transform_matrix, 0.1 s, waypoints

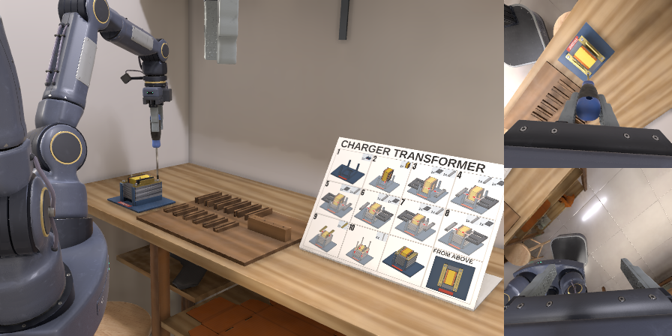R 346 -279 481, 0 0 -100, 0 -100 0, 110. L 288 609 240, 3 -1 -100, 30 95 0, 31. Base. Camera 260 -889 493, 20 95 -25, 98 -20 3
right matrix: 1.000 0.000 -0.002 0.346 0.000 -1.000 0.000 -0.279 -0.002 0.000 -1.000 0.481; gripper: 0.110
left matrix: -0.954 0.297 0.029 0.288 0.297 0.955 -0.007 0.609 -0.030 0.002 -1.000 0.240; gripper: 0.031
base: 0.000 0.000 0.000

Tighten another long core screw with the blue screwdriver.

right matrix: 1.000 0.000 -0.001 0.346 0.000 -1.000 0.001 -0.279 -0.001 -0.001 -1.000 0.481
left matrix: -0.880 0.475 0.025 0.288 0.475 0.880 -0.018 0.609 -0.030 -0.004 -1.000 0.237; gripper: 0.022
base: 0.000 0.000 -0.001
